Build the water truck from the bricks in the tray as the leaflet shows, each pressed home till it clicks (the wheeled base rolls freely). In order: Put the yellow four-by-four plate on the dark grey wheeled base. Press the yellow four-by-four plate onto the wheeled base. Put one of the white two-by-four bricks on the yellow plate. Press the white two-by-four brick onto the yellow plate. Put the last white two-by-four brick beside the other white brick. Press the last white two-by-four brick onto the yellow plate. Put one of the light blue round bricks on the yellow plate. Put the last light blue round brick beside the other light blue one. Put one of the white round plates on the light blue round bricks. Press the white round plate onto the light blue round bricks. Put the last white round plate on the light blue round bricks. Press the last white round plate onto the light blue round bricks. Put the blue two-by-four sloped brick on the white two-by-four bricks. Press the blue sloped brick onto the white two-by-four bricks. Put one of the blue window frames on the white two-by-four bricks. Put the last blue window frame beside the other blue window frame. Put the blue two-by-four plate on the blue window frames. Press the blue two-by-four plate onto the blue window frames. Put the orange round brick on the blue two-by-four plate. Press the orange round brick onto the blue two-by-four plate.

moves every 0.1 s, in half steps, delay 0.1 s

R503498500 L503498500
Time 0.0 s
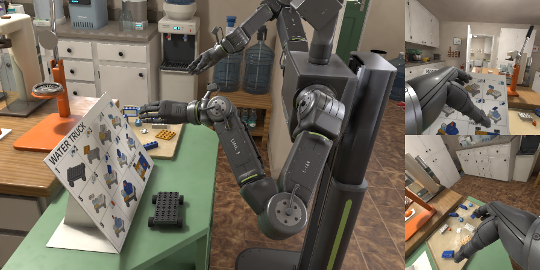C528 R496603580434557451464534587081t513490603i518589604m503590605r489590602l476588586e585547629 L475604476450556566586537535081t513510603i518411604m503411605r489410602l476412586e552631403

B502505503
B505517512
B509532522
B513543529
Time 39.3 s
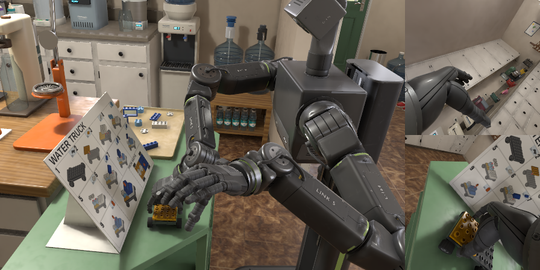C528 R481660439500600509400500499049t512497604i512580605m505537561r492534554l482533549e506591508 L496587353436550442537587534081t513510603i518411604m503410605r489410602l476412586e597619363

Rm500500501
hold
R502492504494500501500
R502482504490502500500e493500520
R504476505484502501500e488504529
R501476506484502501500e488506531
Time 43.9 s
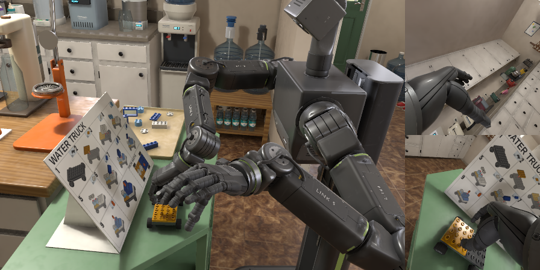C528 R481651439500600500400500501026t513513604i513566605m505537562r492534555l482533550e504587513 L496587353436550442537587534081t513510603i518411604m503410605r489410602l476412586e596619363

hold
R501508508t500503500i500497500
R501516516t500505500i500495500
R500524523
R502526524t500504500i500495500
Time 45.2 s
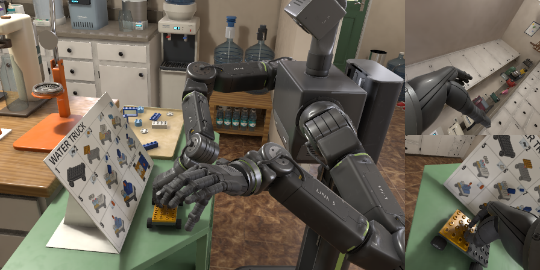C528 R481658443500600500400500501006t513526603i513552604m505537562r492534555l482533550e503592516 L496587353436550442537587534081t513510603i518411604m503410605r489410602l476412586e597619363

R503522502t499494501i499506501e501522498
R500528503t499493501i499507501e502524494
R500528503t499492502e502522494
Rt499491502i499508502
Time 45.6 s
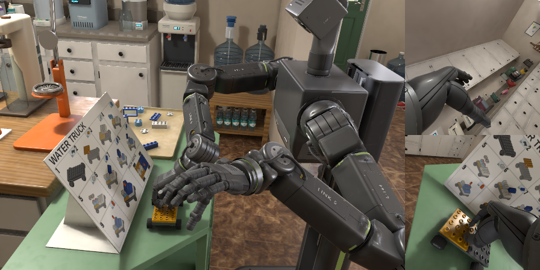C528 R481659443499600499400500501007t513525603i513554604m505537562r492534555l482533550e503594516 L496587354436550442537587534081t513510603i518411604m503410605r489410602l476412586e597619363

Rt499490502i499509502
R500524503t499486502i499512502
R500514503t499485502i498514502
R502500504t499483502i498516502e500488493
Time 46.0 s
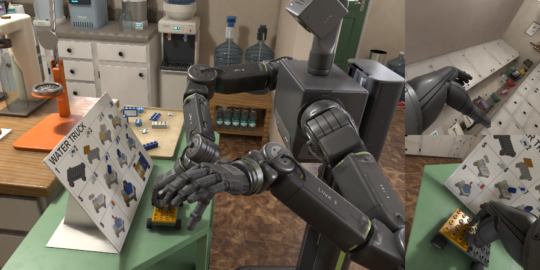C528 R481659442500600499400500501008t513525603i513554604m505537562r492534555l482533550e503594516 L496587353436550442537587534081t513510603i518411604m503410605r489410602l476412586e597619363

R500482503t499477501i498522501e501474496
R502464501t499479500i499522500e502458494
R503454502t499478500i499523500e502456494
R505456504t500493500i500503500e502460497
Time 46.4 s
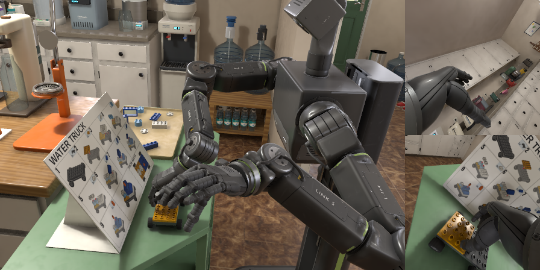C528 R481656442500600499400500501037t512506604i512574605m505537562r492534555l482533550e503591516 L495587353436550442537586534081t513510603i518411604m503410605r489410602l476412586e596619363

R505468504t501507500i501491500
R503480502t501512500i501488500
hold
hold
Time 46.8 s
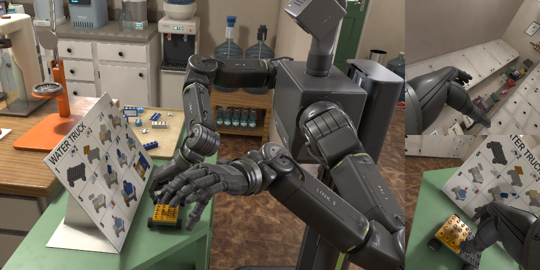C528 R482651443500600499400500501030t513509604i513568605m505537562r492534555l482533550e503586517 L496587353436550442537587534081t513510603i518411604m503410605r489410602l476412586e597619363

hold
Rt500501500
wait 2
R500488513t500496500i500503500
R502480527t500491500i500509500e496480522
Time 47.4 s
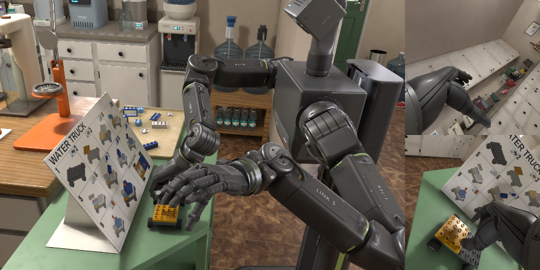C528 R482651443500600500400500501026t513513604i513566605m505537562r492534555l482533550e503586517 L496587353436550442537587534081t513510603i518411604m503410605r489410602l476412586e597619363

R503478555t500486500i500514500e491472548
R506484585t500487500i500513500e490456568
R507490616e496434588
R507496636e507410593
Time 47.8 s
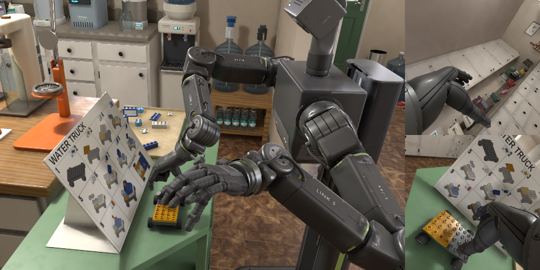C528 R482648452499600499400500500047t513499604i513581605m505537562r492534555l482533550e502581523 L496587353436550442537587534081t513510603i518411604m503410605r489410602l476412586e597619363

R508500650501498498500e515412602
R509502656e518432615
R509502656e521458627
R508504657e526476633
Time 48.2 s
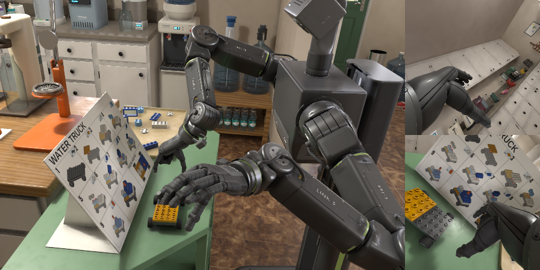C528 R482648474499600499400499499050t513497604i513582605m505537562r492534555l482533550e503569539 L496587353436550442537587534081t513510603i518411604m503410605r489410602l476412586e597619363

R506504656e532498648
R504504656501498498500e544506652
R499504656e558514655
R493504654e571536660
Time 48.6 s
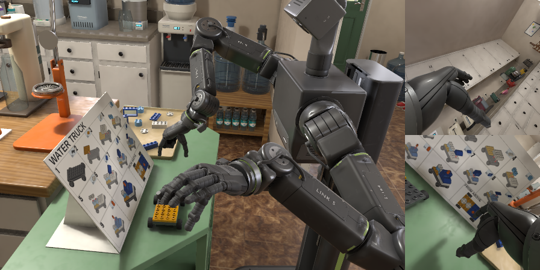C528 R483649499500600499400500499050t513497604i513582605m505537562r492534555l482533550e508566563 L496587353436550442537587534081t513510603i518411604m503410605r489410602l476412586e597619363

R484504652e586562661
R479506653e600580655
R472506652e611580638
R464506652502498501500e615574616
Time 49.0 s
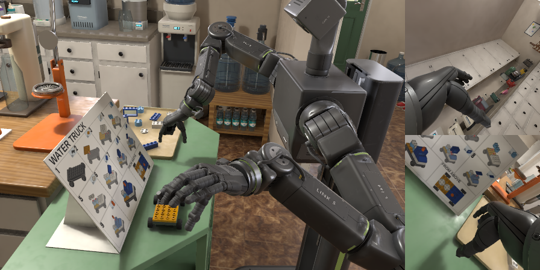C528 R480649523500600499400500498050t513497604i513582605m505537562r492534555l482533550e521574589 L496587353436550442537587534081t513510603i518411604m503410605r489410602l476412586e597619363

R462506652
R459506652
R458504650
R457504648500498500500
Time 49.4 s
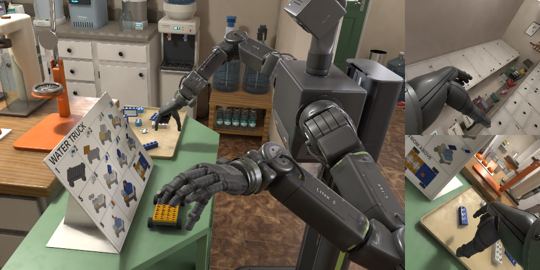C528 R473650547500600499400500497050t513497604i513582605m505537562r492534555l482533550e539584605 L496587354436550442537587534081t513510603i518411604m503410605r489410602l476412586e597619363

R458504647
R458508644
R462512632
R467518616
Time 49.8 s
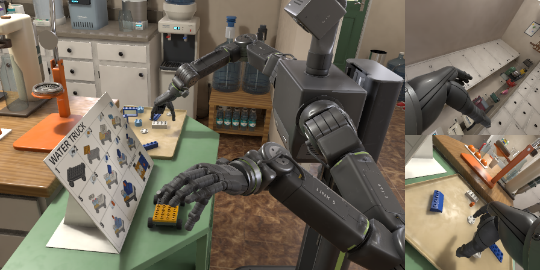C528 R466651570501600499400501496050t513497604i513582605m505537562r492534555l482533550e550588611 L496587354436550442537587534081t513510603i518411604m503410605r489410602l476412586e597619363

R477524586
R485528556
R493526532
R496520515502500501500
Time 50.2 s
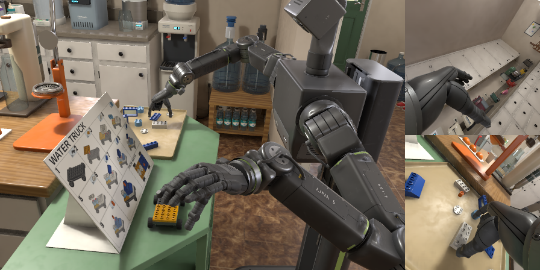C528 R462656583501600499400501496050t513497604i513582605m505537562r492534555l482533550e552589612 L496587354436550442537587534081t513510603i518411604m503410605r489410602l476412586e597619363

hold
R502506501
hold
hold
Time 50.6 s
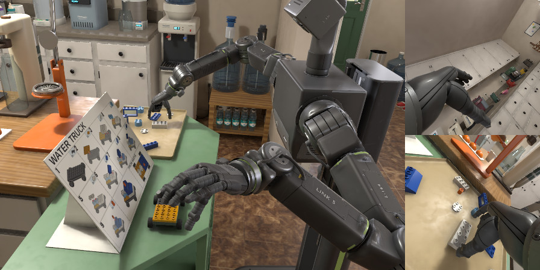C528 R462658585500600499400500496050t513497604i513582605m505537562r492534555l482533550e552590611 L496587354436550442537587534081t513510603i518411604m503410605r489410602l476412586e597619363

hold
hold
hold
R501498498
R502498497
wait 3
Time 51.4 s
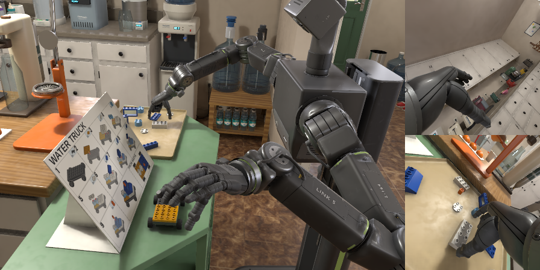C528 R462658584500600499400500496050t513497604i513582605m505537562r492534555l482533550e552590611 L496587354436550442537587534081t513510603i518411604m503410605r489410602l476412586e597619363

R502506501
R502514501
R500524500
R501532498
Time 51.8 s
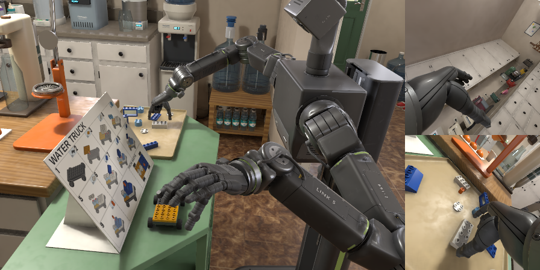C528 R462659584500600500400500496050t513497604i513582605m505537562r492534555l482533550e552590611 L496587354436550442537587534081t513510603i518411604m503410605r489410602l476412586e597619363

R501532498
R503530500
R502522501
R502516501
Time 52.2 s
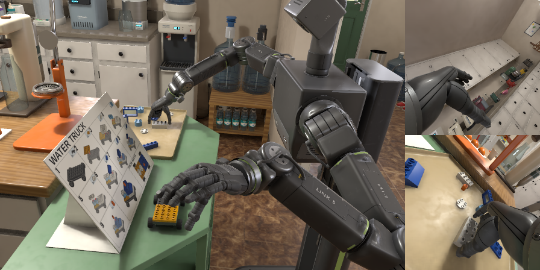C528 R462664584500600500400500496050t513497604i513582605m505537562r492534555l482533550e550591611 L496587354436550442537587534081t513510603i518411604m503410605r489410602l476412586e597619363

hold
hold
R503500500
Rt500503500i500496500
Rt500509500i500491500
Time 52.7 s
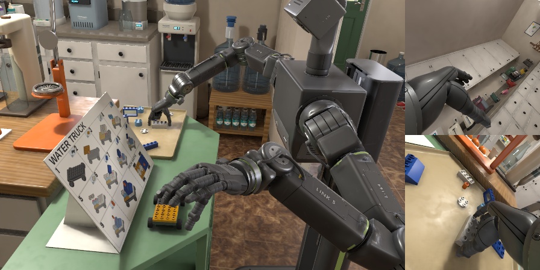C528 R462666584500600499400500496050t513497604i513582605m505537562r492534555l482533550e549592610 L496587354436550442537587534081t513510603i518411604m503410605r489410602l476412586e597619363

Rt500503500i500497500
Rt500503500i500498500m500500499r500500499l500500499
Rt500502500i500497500r500501500
Rr500500499
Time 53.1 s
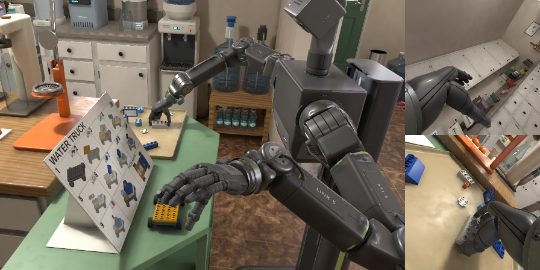C528 R462666584500600499400500496043t513502604i513577605m505537562r492534555l482533550e549592610 L496587354436550442537587534081t513510603i518411604m503410605r489410602l476412586e597619363

Rm500500499
hold
Rr500500499
Rl501500499
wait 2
R503494500
R503488500
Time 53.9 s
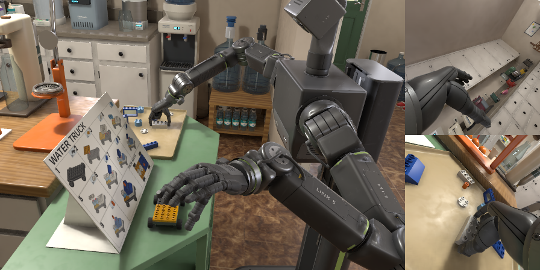C528 R462666584500600499400500496042t513502604i513575605m505537561r492534554l483533548e549592610 L496587354436550442537587534081t513510603i518411604m503410605r489410602l476412586e597619363

R501480498
R500476500
R502468501
R502464501
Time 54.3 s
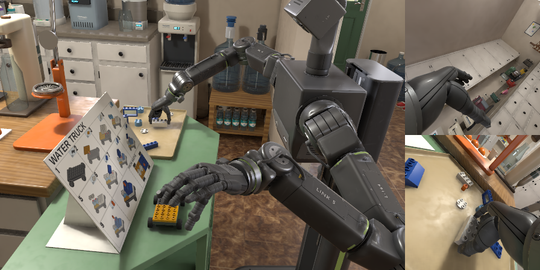C528 R462663584500600500400500496042t513502604i513575605m505537561r492534554l483533548e550591611 L496587354436550442537587534081t513510603i518411604m503410605r489410602l476412586e597619363

R503464500
R501468498
R501476498
R502484501
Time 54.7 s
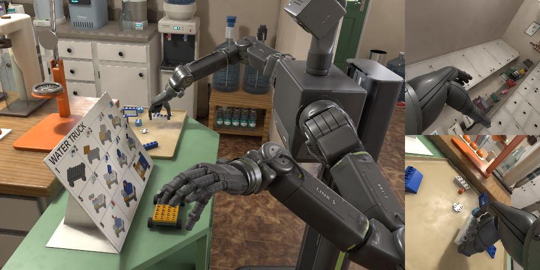C528 R462658584500600500400500496042t513502604i513575605m505537561r492534554l483533548e552590611 L496587354436550442537587534081t513510603i518411604m503410605r489410602l476412586e597619363

hold
hold
hold
hold
R503486492
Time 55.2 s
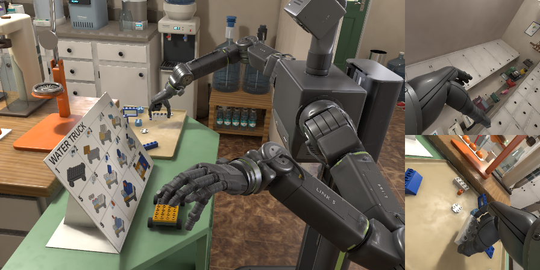C528 R462656584500600500400500496042t513502604i513575605m505537561r492534554l483533548e552590611 L496587354436550442537587534081t513510603i518411604m503410605r489410602l476412586e597619363

R505474481
R508468456
R513472427
R517480399
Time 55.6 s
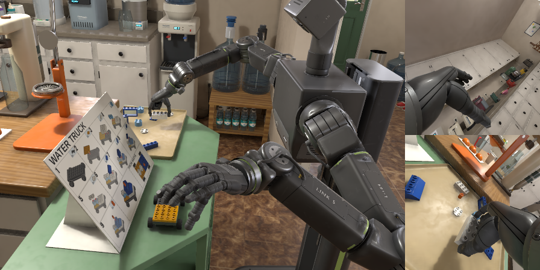C528 R462654582500600499400500496042t513502604i513575605m505537561r492534554l483533548e552590611 L496587354436550442537587534081t513510603i518411604m503410605r489410602l476412586e597619363

R520486379500502500500
R524488367
R525492363500504500500e435484470
R526494361e423482459
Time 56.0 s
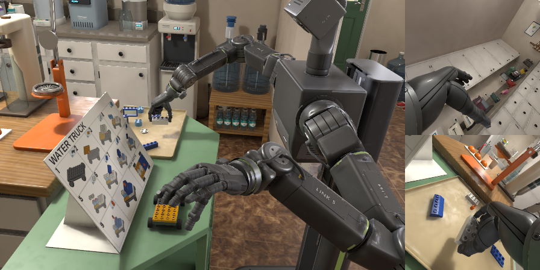C528 R465651564500600500400500497042t513502604i513575605m505537561r492534554l483533548e547589609 L496587354436550442537587534081t513510603i518411604m503410605r489410602l476412586e597619363

R524494360e416482451
R524494360500502500500e409484438
R524494360500502500500e408486432
R526496361e407486421
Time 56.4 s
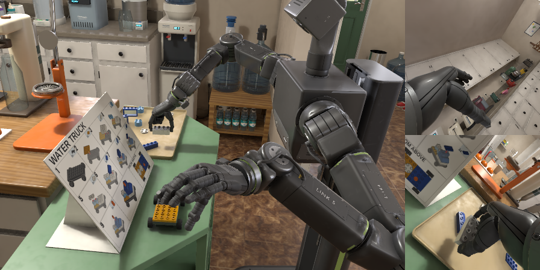C528 R469650539500600500400500499042t513502604i513575605m505537561r492534554l483533548e534586602 L496587354436550442537587534081t513510603i518411604m503410605r489410602l476412586e597619363

R526496361500502500500
R526496361
R525494358497502500500e413472383
R527496359497502500500e421448366
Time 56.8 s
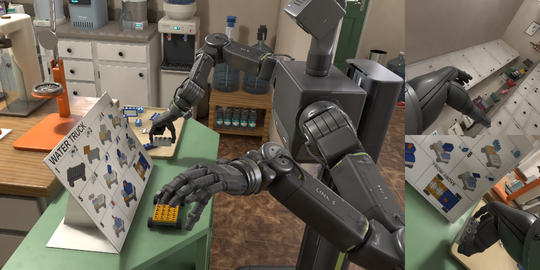C528 R472649517500600501400500500042t513502604i513575605m505537561r492534554l483533548e519584589 L496587353436550442537587534081t513510603i518411604m503410605r489410602l476412586e597619363

R526494361e432424345
R526494364500502500500e447424336
R523492364500504500500e460440338
R525494363e474452337
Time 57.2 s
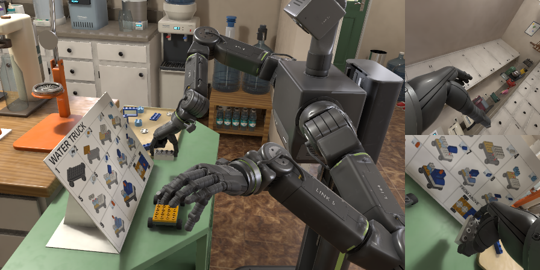C528 R476649494500600500400500501042t513502604i513575605m505537561r492534554l483533548e507575566 L496587353436550442537587534081t513510603i518411604m503410605r489410602l476412586e597619363

R526496364e485472345
R526496364500502500500e492492353
R525496365
R525500375499502502500e496538386
